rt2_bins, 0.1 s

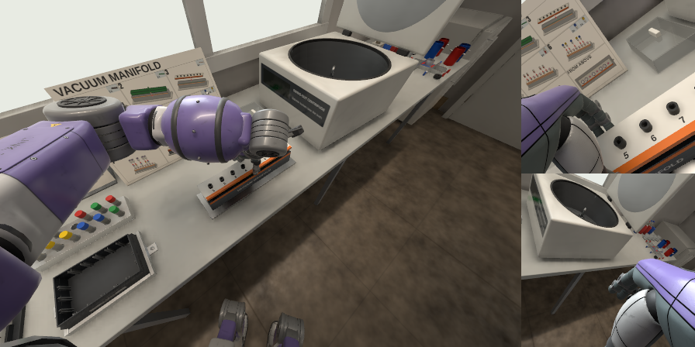R 358 -352 1114, 0 0 -100, 100 0 0, 96, tips 15 -12 123, 21 106 124, 4 106 125, -13 107 122. L 486 120 842, 0 0 -100, -64 -77 0, 52, tips 15 -12 125, 24 -79 126, 7 -80 126, -10 -43 56. Base. Head 12 54. Camera 173 15 1248, 57 12 -81, 21 -98 0

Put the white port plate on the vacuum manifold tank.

0 128 128 128 128 128 128 0 128 128 128 128 128 128 128 128 128 128 128 128 128 128 127 128 128 128 155 128 128 128 128 128 128 128 128 128 128 128 128 128 128 128 128 128
